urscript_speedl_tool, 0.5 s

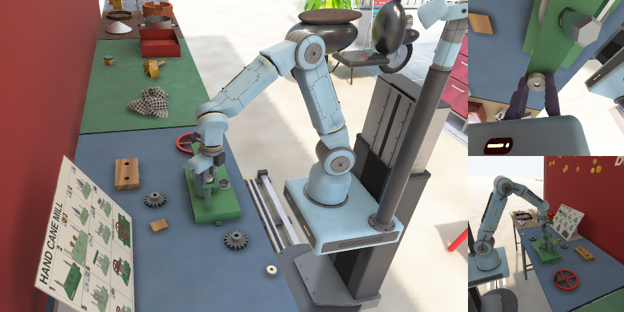R -36 686 892, 0 100 0, 64 0 77, 27. Base. Camera 1650, 3 57 82, 100 -5 0

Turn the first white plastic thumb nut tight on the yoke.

speedl(in_tool([-0.016, -0.006, 0.000, 0.01, -0.01, 1.33]), a=5)
rq_move(199)
set_base([0.000, 0.000, 0.000])
